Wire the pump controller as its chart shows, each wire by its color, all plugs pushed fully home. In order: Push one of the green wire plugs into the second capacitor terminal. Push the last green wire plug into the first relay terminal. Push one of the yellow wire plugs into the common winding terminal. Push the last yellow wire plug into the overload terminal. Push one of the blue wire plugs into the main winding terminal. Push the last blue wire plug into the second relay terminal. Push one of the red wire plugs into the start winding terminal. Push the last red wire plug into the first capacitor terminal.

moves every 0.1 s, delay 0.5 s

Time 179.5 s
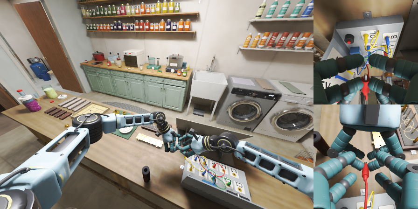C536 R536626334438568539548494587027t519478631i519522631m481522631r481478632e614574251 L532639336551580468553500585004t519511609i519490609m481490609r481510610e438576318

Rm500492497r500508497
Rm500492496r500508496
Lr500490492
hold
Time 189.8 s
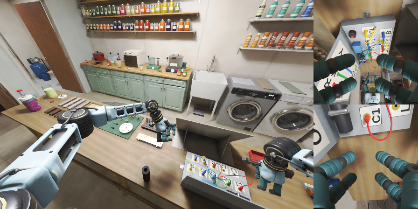C536 R620636293520597486551502586027t519478631i519522631m481522631r481478631e626559229 L522625342551580468553500585024t519520609i519480609m481480609r481520609e430569319

hold
hold
hold
hold
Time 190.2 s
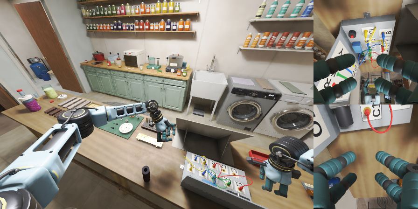C536 R622635292520597485551502586027t519478631i519522631m481522631r481478631e626559228 L522625342551580468553500585024t519520609i519480609m481480609r481520609e430569319

hold
hold
hold
hold
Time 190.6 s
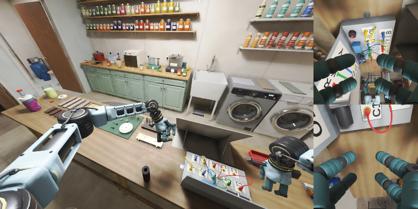C536 R622634292521597485551502586027t519478631i519522631m481522631r481478631e626559228 L522625342551580468553500585024t519520609i519480609m481480609r481520609e430569319

hold
hold
hold
hold
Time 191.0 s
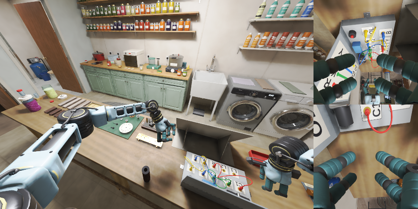C536 R622635292521597485551502586027t519478631i519522631m481522631r481478631e626559228 L522625342551580468553500585024t519520609i519480609m481480609r481520609e430569319

done
